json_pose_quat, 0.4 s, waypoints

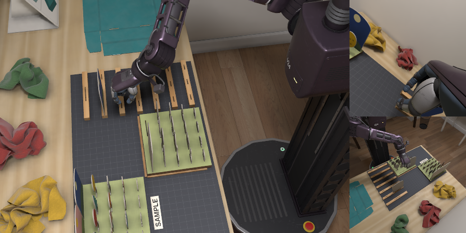R 598 -27 192, 7 0 -100, 100 -4 7, 7, tips 13 26 104, 13 53 106, 5 37 62, -8 34 55, -18 32 50. Base. Camera 571 720 1206, -9 -55 -83, -99 16 0
{"arm": {"position": [0.598, -0.027, 0.192], "rotation": [0.026, 0.722, 0.691, 0.027], "gripper": 0.007, "thumb": [0.013, 0.026, 0.104], "index": [0.013, 0.053, 0.106], "middle": [0.005, 0.037, 0.062], "ring": [-0.008, 0.034, 0.055], "little": [-0.018, 0.032, 0.050]}, "base": [0.000, 0.000, 0.000]}

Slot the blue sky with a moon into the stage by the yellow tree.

{"arm": {"position": [0.669, -0.156, 0.177], "rotation": [0.026, 0.709, 0.704, 0.023], "thumb": [0.012, 0.025, 0.104], "index": [0.013, 0.053, 0.105], "middle": [0.005, 0.037, 0.061], "little": [-0.018, 0.032, 0.049]}}
